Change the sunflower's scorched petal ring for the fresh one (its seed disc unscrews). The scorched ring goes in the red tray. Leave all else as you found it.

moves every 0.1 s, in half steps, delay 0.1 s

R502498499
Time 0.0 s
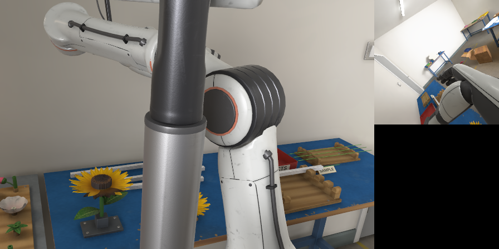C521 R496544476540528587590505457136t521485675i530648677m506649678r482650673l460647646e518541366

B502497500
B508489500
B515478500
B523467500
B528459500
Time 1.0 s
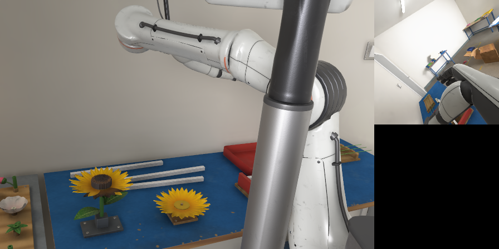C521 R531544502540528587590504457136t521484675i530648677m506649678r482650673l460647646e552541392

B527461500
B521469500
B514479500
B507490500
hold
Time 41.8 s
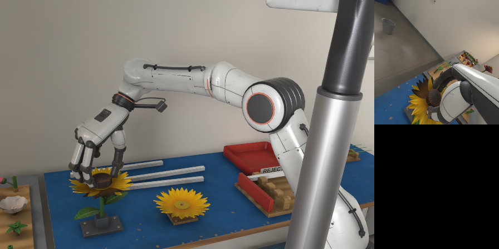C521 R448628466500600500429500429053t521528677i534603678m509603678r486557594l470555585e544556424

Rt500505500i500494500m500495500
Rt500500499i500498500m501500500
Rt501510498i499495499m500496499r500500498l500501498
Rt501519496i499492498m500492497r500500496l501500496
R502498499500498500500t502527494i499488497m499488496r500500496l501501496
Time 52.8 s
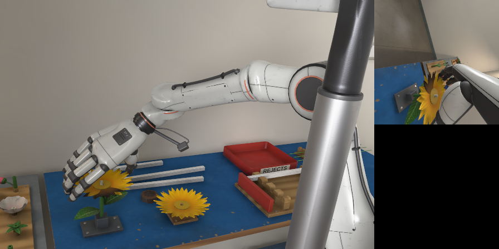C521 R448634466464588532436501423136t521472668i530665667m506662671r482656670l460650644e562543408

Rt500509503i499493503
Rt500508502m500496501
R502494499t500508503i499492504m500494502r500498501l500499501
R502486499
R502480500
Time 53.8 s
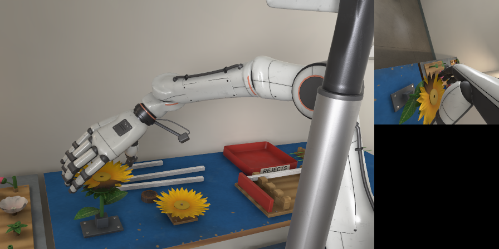C521 R448627466464588532436501423136t522473669i530663669m505660672r482656669l460653642e563542407

hold
hold
R502498499
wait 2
R522500520500502500500
R546502540500506500500
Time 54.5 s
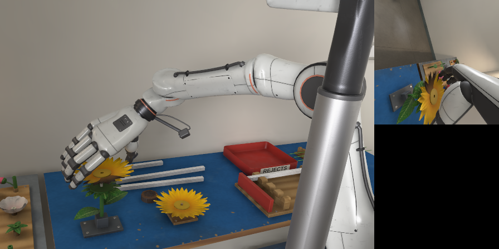C521 R449625467464588532436501424136t521473669i531663668m506660672r482656669l460653642e564542407

R564502557500510502500
R573502565502512500500
R577502570502512500500
R577502570500514500500
R579502573500516498500
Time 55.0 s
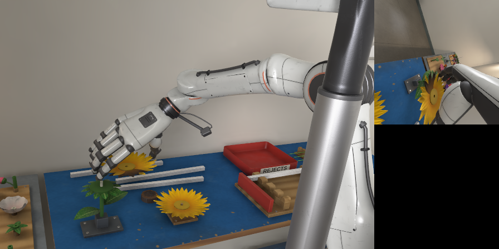C521 R467626484466587535429500430136t521473669i531663668m506660672r482656669l460653642e570541408

R579504573502518499500
R577504570502518499500
R578504569502518499500
R579502571502520499500
R577502570502520499500
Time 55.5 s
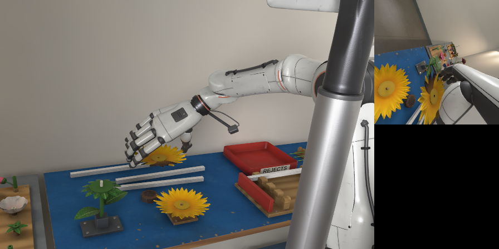C521 R488627504471587541418500443136t521473669i531663668m506660672r482656669l460653642e574542411

R577502570502520499500
R577504570502520499500
R577502570502520499500
R577502570502520499500
R577502570502522499500
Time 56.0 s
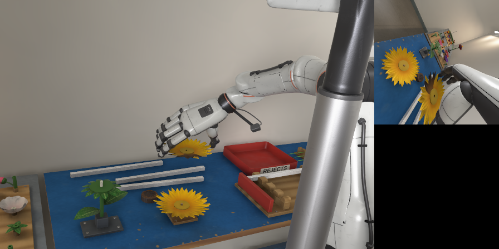C521 R509628524479587546409500459136t521473669i531663668m506660672r482656669l460653642e577543417

R577502570502522499500
R576502570504520499500
R577504572504520501500
R577502572502522500500
R577502570502522499500
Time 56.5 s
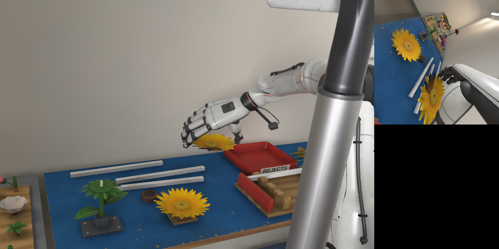C521 R531630545488586550403500477136t521473669i531663668m506660672r482656669l460653642e581547426

R576502570502520499500
R576502570502520500500i498493503
R577502572504518501500
R577502572504518499500
R577502572502518499500
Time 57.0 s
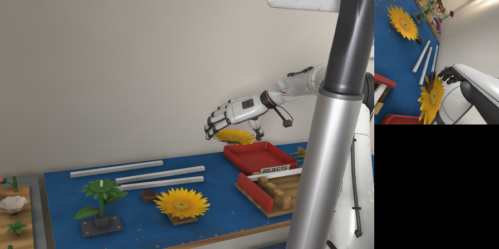C521 R552631565496586551400499494136t521473669i530663668m506660672r482656669l460653642e586554438

R576502570502518499500
R575508572504516499500
R574516570504514499500
R569528564502514500500
R560536558504512501500
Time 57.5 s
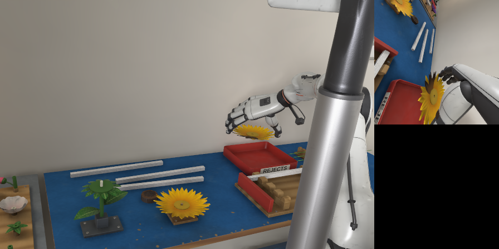C521 R573634584504585552400499509136t521473669i530663668m506660672r482656669l460653642e593566452

R547542544504510499500
R530540530502508499500t499509502
R513524514
hold
hold
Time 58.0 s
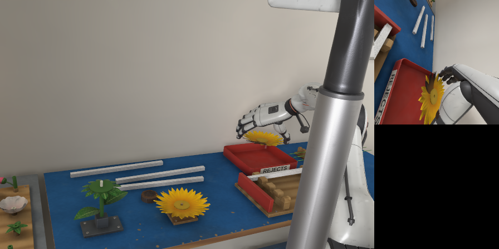C521 R582644593507585552401499516136t521475669i530664668m506661672r482656669l460653642e596573458

hold
hold
Rt498507502i500491503m501494501
hold
R499496498
hold
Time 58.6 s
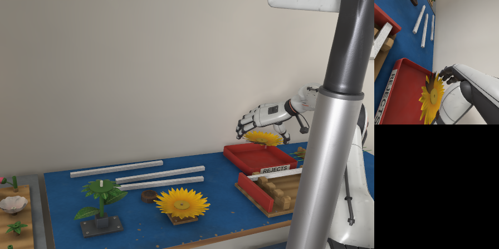C521 R582643593508585552401499516136t521474669i531663668m506661672r482656669l460653642e596573457

hold
hold
R502526500504500501500
R501556502503500503500
R502576500503500503500
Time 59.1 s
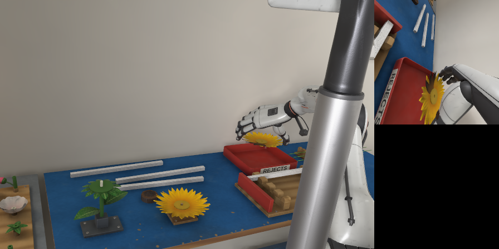C521 R582649594507584553401498516136t521474669i531663668m506661671r482656669l460653642e596574458

R502574500
R502562500
R501544502
R500530500t500507502i498492504
R500520498
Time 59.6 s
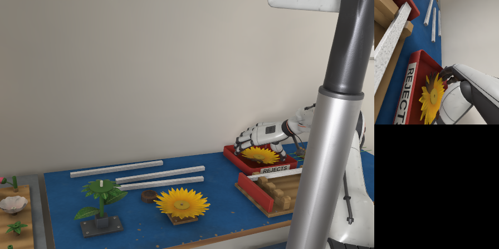C521 R582665594507584554401497516136t521474669i531663668m506661671r482656669l460653642e597578461

hold
hold
R500498498
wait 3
R499496498t500503501i500495502m500497501
R499494498t501500500i500500501m500500501
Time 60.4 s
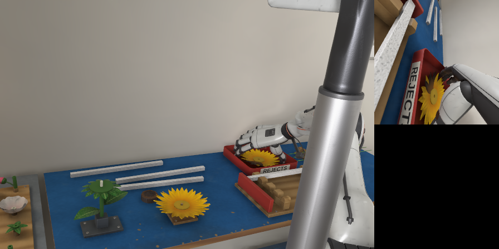C521 R582666594507584554401497516136t521474669i530664668m506661672r482656669l460653642e597579461

R500492498t500499499i500501499m500501499r500501499l500501499
Rt498498499i500501498m500501498r500502499l500502499
R500494498t505497499i500502498m500502498r500503498l500503498
R500490498t501497498i500503497m500503497r500504498l500503498
R500474498t501492495i499507494m500509493r500508493l501507494
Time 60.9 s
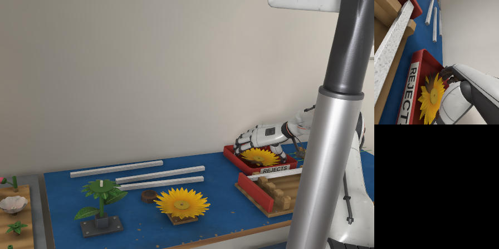C521 R582664594507584554401497516136t525471667i530667666m506664669r482659667l460654641e597578461

R500458498t499487492i499511489m500513488r501512490l499514488
R500448498t498484488i499510489m500510489r501517486l497518484
R500448498t499485487i500511488m500511488r500517485l495518481
R499440496500498500500i500508491m500510489
R494428490500496500500t499495494r500509491l498508490
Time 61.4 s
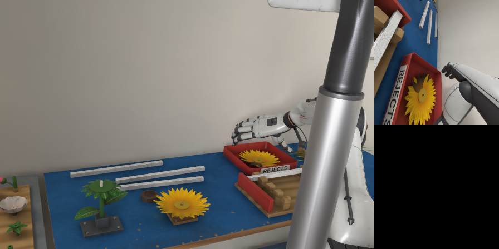C521 R582651594506584555401497515136t522449652i530682649m506681652r482680648l456676620e596574458

R483420475498494500500
R468424455498490500500
R454446435498488500500m500501500r500501499
R447470423496486499500
R442488418496486499500
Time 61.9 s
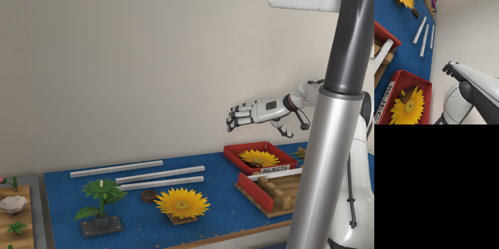C521 R573635581502584554400498506136t521448649i530684647m506685648r483686643l455680615e593562448

R439496415496484499500
R438500415494484499500
R438502415494482499500
R438500415496482499500
R438500415494482499500
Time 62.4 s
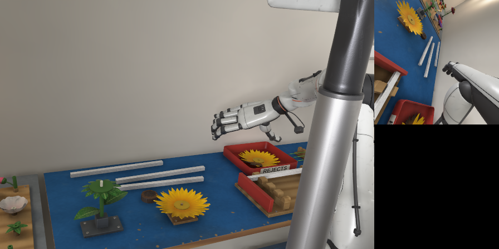C521 R556635558495585552400500491136t521448649i530684647m506686648r483686643l455680615e587550433

R438500415494480499500
R440500417494480501500
R440500417494482501500
R440500415494482499500
R438500415496482499500
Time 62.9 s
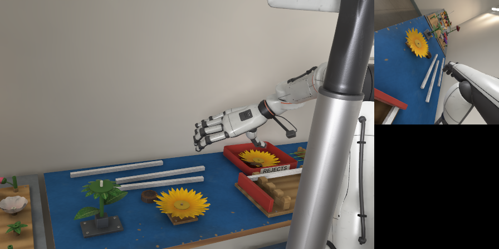C521 R539635535488587548403501474136t521448649i530684647m506686648r483686643l455680615e583544420

R438500417496482501500
R440500417496482501500
R440500415496482499500
R438500415494484499500
R438502415494486501500
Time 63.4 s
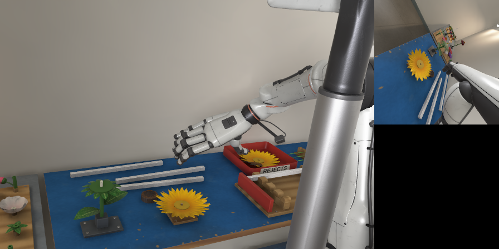C521 R522635512482588544409502459136t521448649i530684647m506686648r483686643l455680615e581540407

R440512417496486501500
R441522420498488501500
R449534430498492501500
R457540440498496501500
R468542455
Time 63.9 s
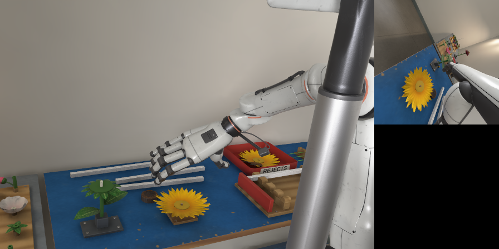C521 R507642492480589541412502452136t521448649i530684647m506686648r483686643l455680615e580538399

R477536468
R490524483
R498512493
hold
hold
